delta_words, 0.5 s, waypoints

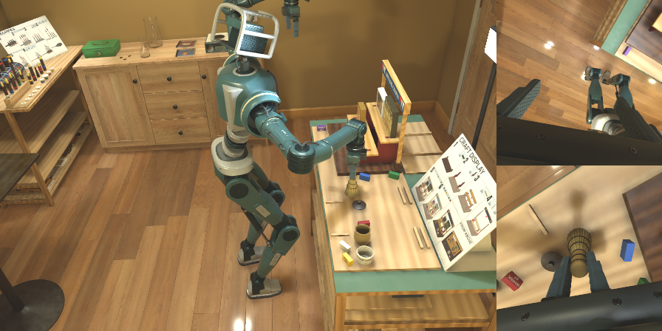R 320 1080 1360, 0 100 0, 29 0 96, 22. L 147 741 2058, 0 100 0, 21 0 -98, 110. Base. Camera 2014, -5 59 80, 100 9 0

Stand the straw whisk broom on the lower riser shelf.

R right 1 up 52 away 20 tipaway 0 close 6 B500500500
